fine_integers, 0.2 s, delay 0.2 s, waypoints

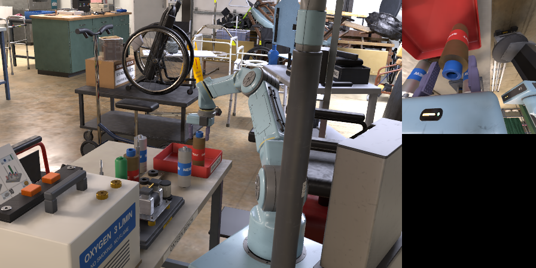R 605 -374 157, -1 0 -100, -93 -36 0, 57. Base. Camera -419 925 735, 59 -74 -32, -77 -64 4
60474,-37356,15697,25872,-17792,-94,5719,0,0,0

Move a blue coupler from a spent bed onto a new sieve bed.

60715,-37332,17248,25908,-17791,-160,5719,-5,15,-3
